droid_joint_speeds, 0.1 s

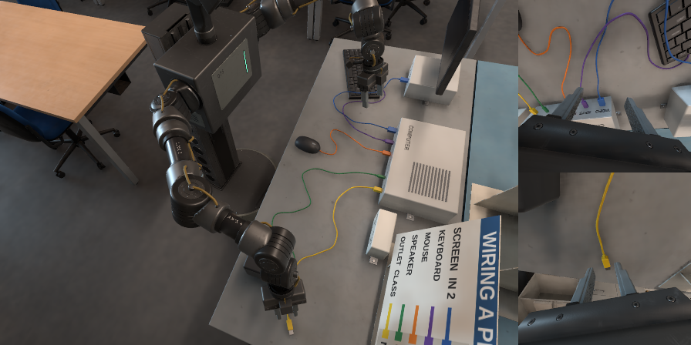R joints 102 43 -115 54 -72 0 150, 658 -569 912, 22 -26 -94, 75 66 0, 36. L joints 117 32 -112 102 -70 10 142, 585 228 992, 24 -7 -97, 30 95 0, 75. Torso joints 665. Base. Camera 735 -666 1868, -34 40 -85, 85 52 -10

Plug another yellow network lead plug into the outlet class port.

[-0.23, -0.11, -0.03, -0.35, 0.21, 0.09, -0.17, 0.72, 0.00, -0.01, 0.00, -0.02, 0.00, 0.01, -0.01, 0.32, -0.001, 0.000, 0.000, 0.00]
